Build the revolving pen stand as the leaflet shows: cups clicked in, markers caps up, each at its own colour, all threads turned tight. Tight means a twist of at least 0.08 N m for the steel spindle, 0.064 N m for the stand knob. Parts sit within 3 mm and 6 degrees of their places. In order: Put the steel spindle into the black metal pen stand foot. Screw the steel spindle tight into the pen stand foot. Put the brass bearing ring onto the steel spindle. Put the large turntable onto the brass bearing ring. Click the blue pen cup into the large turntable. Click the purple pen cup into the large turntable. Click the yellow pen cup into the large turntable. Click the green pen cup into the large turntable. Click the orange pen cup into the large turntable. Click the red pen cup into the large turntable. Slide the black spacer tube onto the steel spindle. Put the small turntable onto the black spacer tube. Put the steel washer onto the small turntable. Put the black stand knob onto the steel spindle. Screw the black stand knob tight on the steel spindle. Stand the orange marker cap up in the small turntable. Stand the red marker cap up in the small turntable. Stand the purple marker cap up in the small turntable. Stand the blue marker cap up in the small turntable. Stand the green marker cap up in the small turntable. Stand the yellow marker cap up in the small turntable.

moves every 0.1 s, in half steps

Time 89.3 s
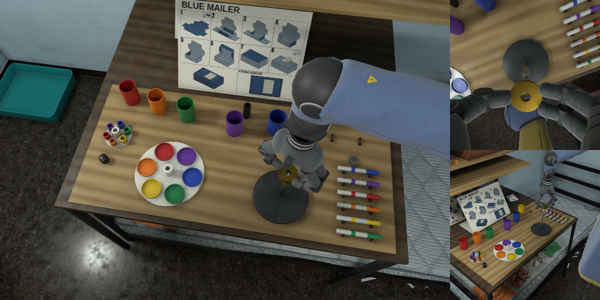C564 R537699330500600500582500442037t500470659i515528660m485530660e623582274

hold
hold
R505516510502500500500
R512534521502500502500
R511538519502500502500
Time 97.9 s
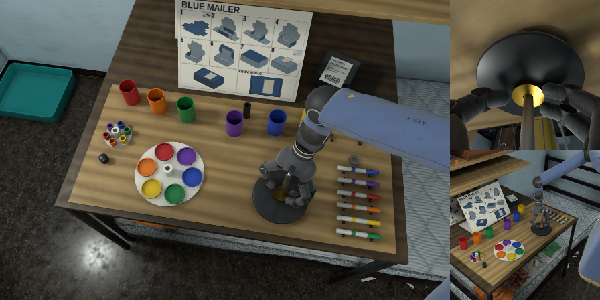C564 R539749335477593471582502443046t500466660i515533660m485534661e619612288

Ri500506506m500503503
Ri500508507
R500504494i500509507
Ri500510507
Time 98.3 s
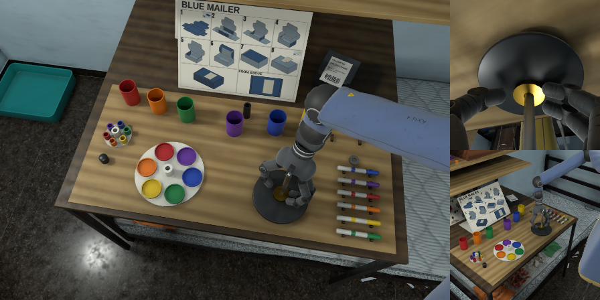C564 R539748335478593471582502443052t500461663i515533663m485537664e619612288

Ri500511507
R502500496i500512507
R506488504i500513507
R513474511i500514505
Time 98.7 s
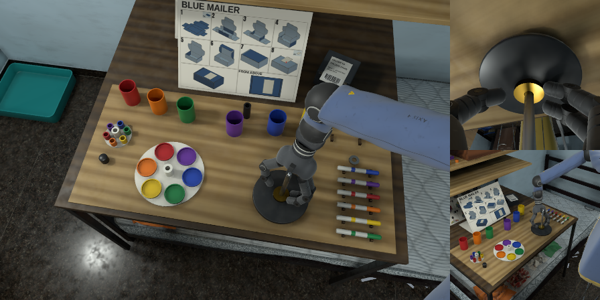C564 R540746336478593471582501443055t500461663i515539668m485537664e619611288

R515460517i500508501
R516448521i500496496
R514442521502498500500i500492495
R512436521504496498500
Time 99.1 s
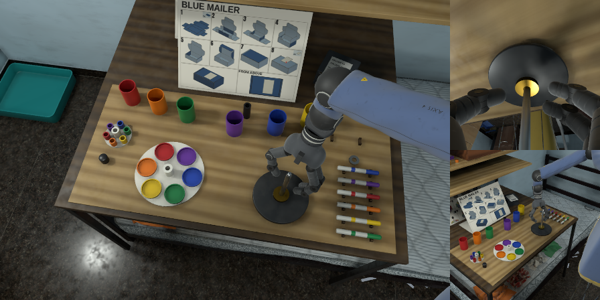C564 R544737341477593471582503443056t500461664i515542666m485537664e620607285

R511428519504496496500i500496498e500462496
R509422513504494496500e498456496
R505412510506494496500
R494406504506494494500
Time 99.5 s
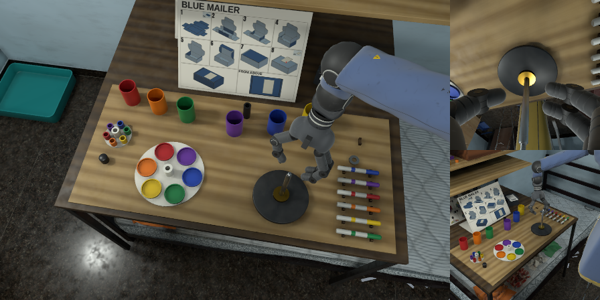C564 R546720345480595475584503446055t500461663i515538665m485537664e621598283

R480404501506494494500
R454414503506492494500e479450514
R420436506506492494500e455434537
R390462508508492493500e438444557
